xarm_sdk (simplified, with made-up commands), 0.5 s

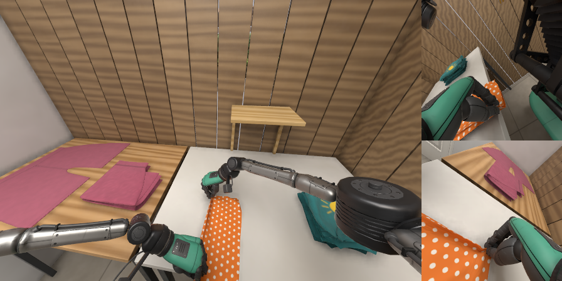R 532 83 830, 0 0 -100, 13 99 -1, 0, tips 12 41 124, 22 49 125, 4 52 126, -13 47 121, -28 49 109. L 262 84 832, -2 -18 -98, 3 98 -18, 0, tips 16 -39 126, 23 -53 127, 7 -50 127, -13 -47 122, -28 -49 109. Base. Camera 126 14 1370, 84 13 -52, 15 -99 -1
right.set_servo_cartesian([532.2, 83.3, 830.4, -179.7, -0.2, 172.5])
right.set_gripper_position(0)
right.move_thumb(12.4, 41.2, 123.6)
right.move_index(21.8, 48.7, 125.2)
right.move_middle(3.9, 52.0, 125.7)
right.move_ring(-12.9, 46.8, 121.1)
right.move_little(-27.7, 49.3, 109.3)
left.set_servo_cartesian([261.6, 83.9, 832.3, -169.6, -0.6, 178.1])
left.set_gripper_position(0)
left.move_thumb(16.4, -39.1, 125.9)
left.move_index(22.5, -53.3, 126.5)
left.move_middle(7.4, -50.4, 126.5)
left.move_ring(-12.5, -46.9, 121.8)
left.move_little(-28.0, -49.3, 109.3)
base.move(0.0, 0.0, 0.0)

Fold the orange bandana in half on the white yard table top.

right.set_servo_cartesian([532.1, 106.3, 821.8, -180.2, -0.4, 171.9])
right.move_thumb(20.0, 77.3, 103.0)
right.move_index(18.9, 27.6, 114.5)
right.move_middle(4.7, 41.1, 119.9)
right.move_ring(-12.8, 46.7, 121.1)
right.move_little(-27.6, 49.8, 109.3)
left.set_servo_cartesian([261.8, 106.7, 824.2, -168.4, -0.3, 178.0])
left.move_thumb(20.9, -83.0, 102.2)
left.move_index(18.2, -28.5, 114.3)
left.move_middle(4.7, -37.0, 119.2)
left.move_ring(-12.5, -46.8, 121.8)
left.move_little(-27.9, -49.8, 109.3)
base.move(0.1, 0.0, 0.0)
